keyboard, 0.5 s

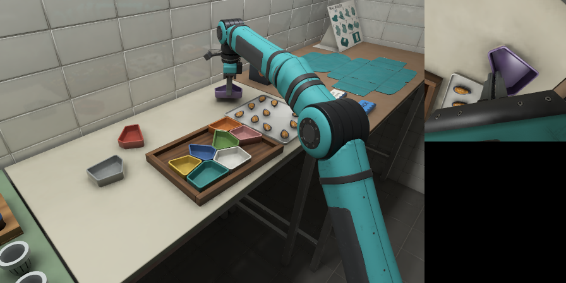R 67 488 1054, 0 100 0, 5 0 100, 4. Camera 539, 0 57 82, 100 0 0

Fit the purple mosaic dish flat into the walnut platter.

> a23 r35 s49 q39 x4
